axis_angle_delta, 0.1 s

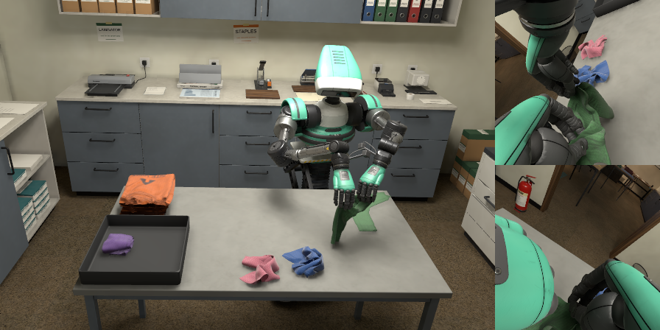R 689 -198 183, 2 9 -100, 98 -22 0, 0, tips 16 48 121, 21 57 126, 4 54 124, -13 51 121, -28 52 109. L 651 -108 183, 0 0 -100, -55 84 0, 0, tips 18 -44 121, 22 -60 125, 4 -57 125, -13 -54 122, -28 -56 109. Base. Camera 1927 -932 1012, -87 23 -44, 24 97 3

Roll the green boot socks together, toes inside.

right gripper: 0.0; thumb: 0.2 2.0 -1.1; index: -0.1 -1.6 -0.7; middle: 0.0 -0.5 -0.2; ring: 0.0 0.1 0.0; little: 0.0 0.0 0.0
left thumb: 0.1 -2.0 -1.0; index: -0.2 1.7 -0.7; middle: 0.1 0.6 -0.3; ring: 0.0 -0.1 0.0
base: 0.0 0.0 0.0
